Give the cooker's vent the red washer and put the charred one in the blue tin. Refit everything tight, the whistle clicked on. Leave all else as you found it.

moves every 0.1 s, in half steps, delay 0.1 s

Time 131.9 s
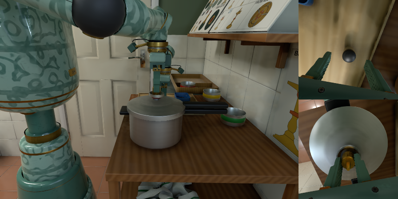C520 R506546405500600500512500599026e477489338 L520576471500600500499500400070e473481508

R498500498500616500500
R498500498500616500500
R498500498502614498500
R498500498500614498500
R498500498500616498500
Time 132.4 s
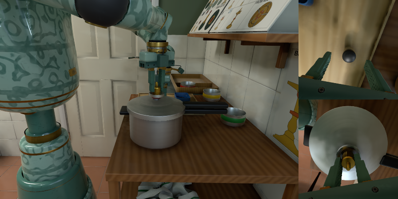C520 R506546405500600500595500530026e479484338 L520576471500600500499500400070e473481508

R498500498500616498500
R498500498500614498500
R498500498500614498500
R498500498500616498500
R498500498500616498500
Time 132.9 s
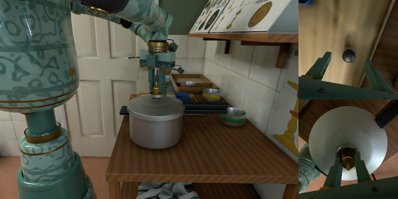C520 R506546405499600500580501440026e480479338 L520576471500600500499500400070e473481508

R498500498500614498500
R498500498500614498500
R498500498498614498500
R498500498500614500500
R498500500500608500500e502486502
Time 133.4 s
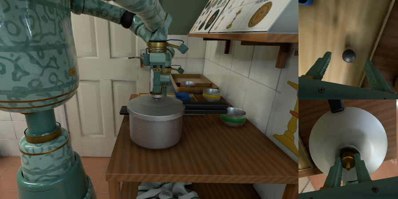C520 R506546405500600501478501402026e481472339 L520576470500600500499500400070e473481508

R498500500500568500500
R498500500500526500500
hold
hold
R498500500500500500511
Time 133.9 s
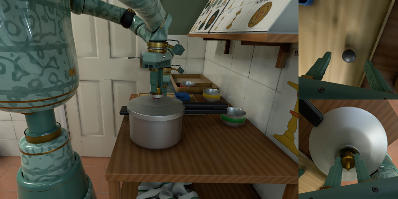C520 R506546405500600500450500414026e482472339 L520576470500600500499500400070e473481508

hold
hold
hold
R500498500500492500500
R500498500500452500500
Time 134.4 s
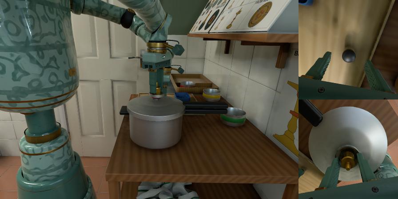C520 R506547405500600500450500413037e482472339 L520576470500600500499500400070e473481508

R498498500500410500500
R498500500498390500500
R500500500498386500500
R500500500498386502500
R498500500500386502500
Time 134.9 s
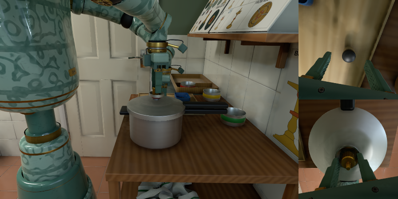C520 R506546405500600500532500405037e481476338 L520576470500600500499500400070e473481508

R498500500500386500500
R500498500500386500500
R500500500498384500500
R500500500498386500500
R498500500498386502500
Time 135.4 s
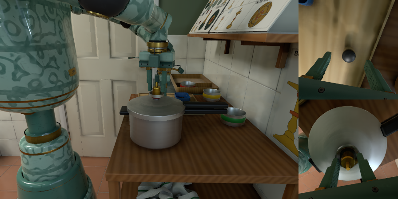C520 R506546405500600500598500480037e480481338 L520576470500600500499500400070e473481508

R498498500498386502500
R498500500500386500500
R498500500500384500500
R500500500500386500500
R500498500500386502500e493524503
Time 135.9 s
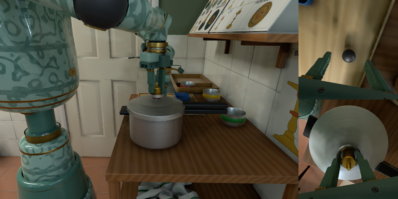C520 R506546405500600500566500575037e478486338 L520576470500600500499500400070e473481508

R498500500498386502500
R498500500498386500500
R500498500500386500500
R500498500500384500500
R498500500500384502500
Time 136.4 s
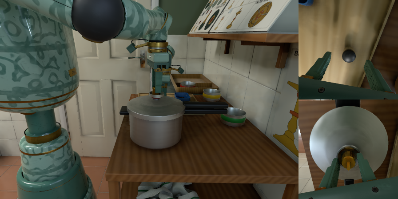C520 R506546405500600500469500595037e477491338 L520576470500600500499500400070e473481508

R498500502500386502500
R498500502500386500500
R500500500500392500500
R500498498500432500500
R498500500500474500500
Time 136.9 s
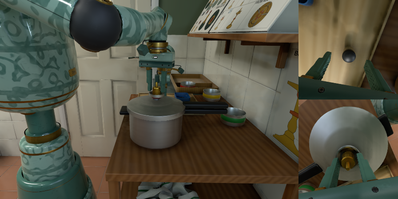C520 R506546405500600500403500526037e475495339 L520576470500600500499500400070e473481508

R498500500
R498500500500500500464
R500498500
hold
hold
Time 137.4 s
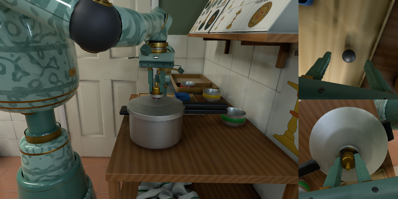C520 R506546405500600500402500521026e475496339 L520576470500600500499500400070e473481508

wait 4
R500498502
hold
hold
R500498502500548500500
R500498502500594500500e504490499
R500498502500614498500
R500498502500616498500
R500498502500616498500
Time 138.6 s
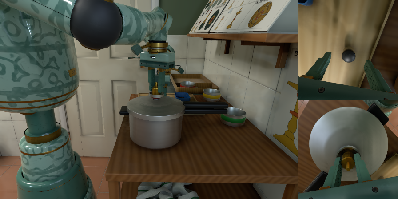C520 R506546405499600500434500575026e476493339 L520576470500600500499500400070e473481508

R500498502500616498500
R500498502500616498500
R500498500501614496500
R500498500500614498500
R500498500500614498500
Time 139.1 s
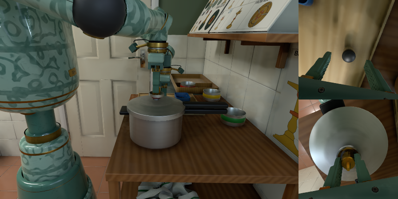C520 R505546405500600500522500598026e478489338 L520576470500600500499500400070e473481508

R500498500500614498500e504488501
R500498500500614498500
R500498500500614498500
R500498500500616498500
R500498500500614498500
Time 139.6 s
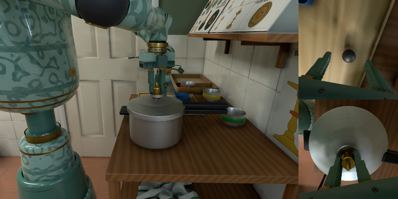C520 R506547405499600500595501530026e479485338 L520576470500600500499500400070e473481508

R500498500501616496500
R500498500501614496500
R500498500500616498500
R498500500500614498500
R498500500500614498500
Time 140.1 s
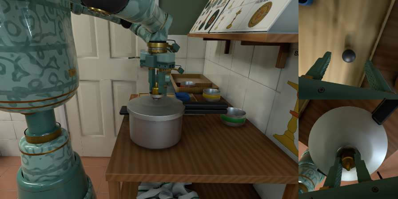C520 R506547405499600500573501432026e480479338 L520576470500600500499500400070e473481508

R498500500500616498500
R498500500500614498500
R498500502500614498500
R498500502500606498500
R500500502500568498500
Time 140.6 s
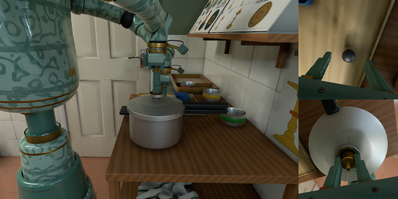C520 R506547405500600500478500402026e482473339 L520576470500600500499500400070e473481508

hold
hold
R500498502500500500500
hold
hold
R500498502500498500511
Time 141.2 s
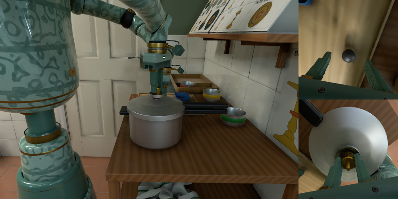C520 R506547404500600500450500414026e482471340 L520576470500600500499500400070e473481508

hold
hold
hold
R498500498500492500500
R498500498500454500500
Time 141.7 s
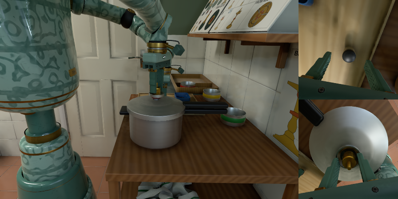C520 R506547405500600500451500413037e482471340 L520576471500600500499500400070e473481508

R498500500500412500500
R500498500500390500500
R500500500498384500500
R498500500498386500500
R498500502500386502500
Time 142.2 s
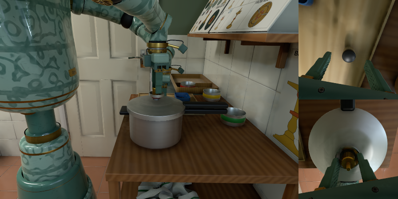C520 R506547405500600500532500405037e481475339 L520576470500600500499500400070e473481508

R498498500500386502500
R500498500498386500500
R500500500498386500500e494526499
R498500500498384502500
R498500500500384502500
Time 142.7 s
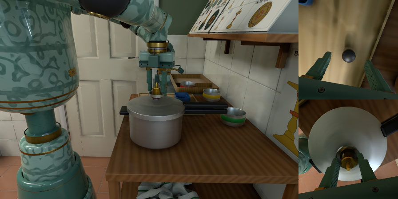C520 R506547405500600500600500491037e480483338 L520576470500600500499500400070e473481508

R500498500500386500500
R498500500500386500500
R498498500498386500500
R498500500498386500500
R500500500500386500500
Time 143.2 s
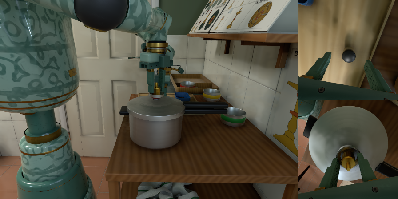C520 R506546405500600500567500575037e478486338 L520576470500600500499500400070e473481508

R498500500500384502500
R500498500498386502500
R500498502500386500500
R498500500500386500500
R498500498500386500500
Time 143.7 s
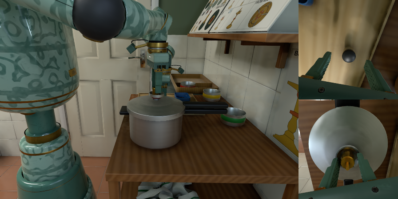C520 R506546405500600500469500595037e477491339 L520576471500600500499500400070e473481508

R498500500500386502500e491524506
R500498500500386502500
R498500500500392500500
R498500500500432500500
R498500500500474500500
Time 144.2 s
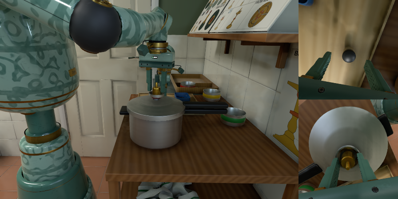C520 R505546405500600500403500526037e475496340 L520576471500600500499500400070e473481508

hold
R500498500500500500463
hold
hold
hold
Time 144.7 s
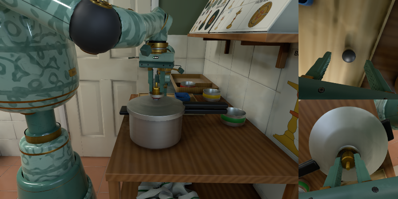C520 R506546405500600500402500521026e475496340 L520576470500600500499500400070e473481508

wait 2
R498500500500548500500
R498500500500594498500
R498500500500614498500
R498500500500614498500
R498500500500614498500
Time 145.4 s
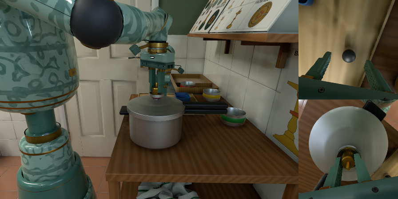C520 R506546405500600501434499575026e476494339 L520576470500600500499500400070e473481508

R498500498500614498500
R498500498500614500500
R498500498500614500500
R498500498500614500500e504488499
R498500498500616498500
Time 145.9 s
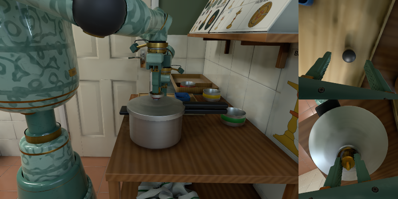C520 R506547405500600500532500595026e478489338 L520576471500600500499500400070e473481508

R498500498500616498500
R498500498500614498500
R498500498502614498500
R498500498502614498500
R498500500500616498500
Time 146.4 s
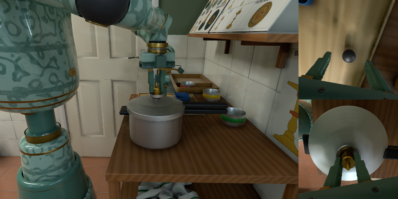C520 R506547405500600500598500520026e479484338 L520576471500600500499500400070e473481508

R498500500500616498500
R498500500500614498500
R498500500500614498500
R498500500500614498500
R498500500500614498500
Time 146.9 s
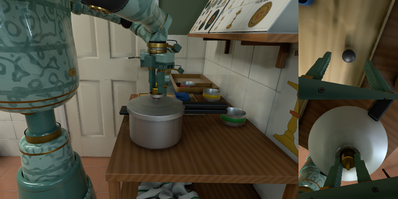C520 R505547405499600500566501425026e480479338 L520576470500600500499500400070e473481508

R498500500500614498500
R498500500500614498500
R498500500500614498500
R498500500500606500500
R498500500500568500500
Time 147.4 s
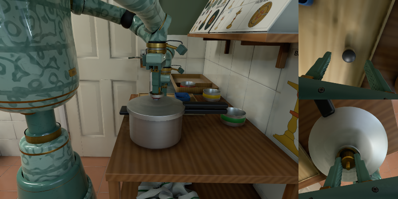C520 R505547405500600500469500405026e482473339 L520576470500600500499500400070e473481508

R498500500500526500500
hold
hold
R498500500500500500511
Re498508498
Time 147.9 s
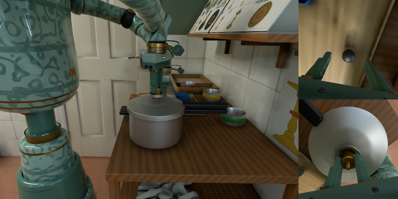C520 R505547405500600500450500413028e482471340 L520576470500600500499500400070e473481508

hold
hold
R500498500500492500500
R500498502500454500500
R500500500500412500500
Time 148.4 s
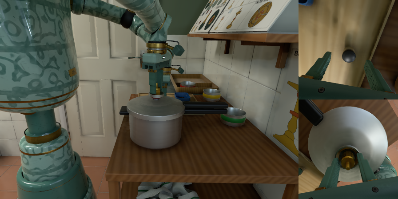C520 R505547405500600500455500411037e482472339 L520576470500600500499500400070e473481508

R498500500500390500500
R498498500500386502500
R500498500498386502500
R500500500498386500500
R498500500500386500500
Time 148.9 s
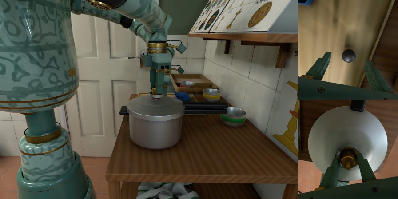C520 R506547405500600500551500414037e481477338 L520576470500600500499500400070e473481508

R498500500500386500500
R498500500498386502500
R500500500498386502500
R500498500500384500500
R500498500500384500500
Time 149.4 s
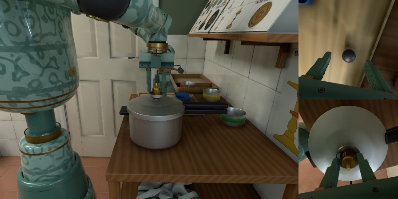C520 R505547405500600500600500501037e480482338 L520576470500600500499500400070e473481508

R498500500498386500500
R498500500498386500500
R498500500500386502500
R500498500500386502500
R500500500500384500500e491524503
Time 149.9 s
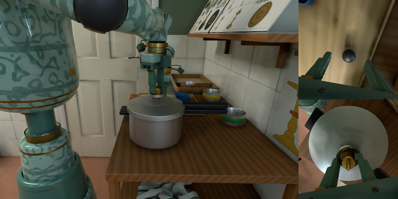C520 R505547405499600500550500587037e478487338 L520576470500600500499500400070e473481508

R498500500500386500500
R498500500500384500500
R500498500500386500500
R500500500498386500500
R498498502498386500500
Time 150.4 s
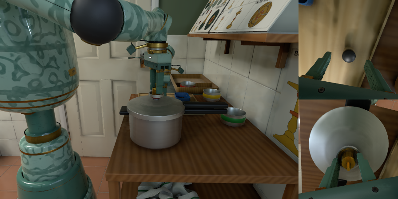C520 R506547405500600500450500586037e476492338 L520576470500600500499500400070e473481508

R498500502500386502500
R498498500500394502500e491522505
R498500500500432500500
R500500500500474500500
R500500500500496500500
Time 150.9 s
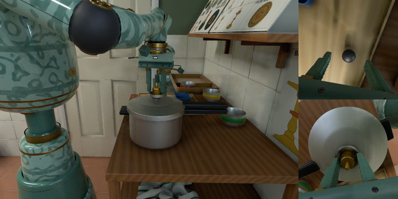C520 R505547405500600500402500521037e475497340 L520576470500600500499500400070e473481508

R500500500500500500464
hold
R498498500
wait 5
R496498499
hold
hold
R496498497500546500500
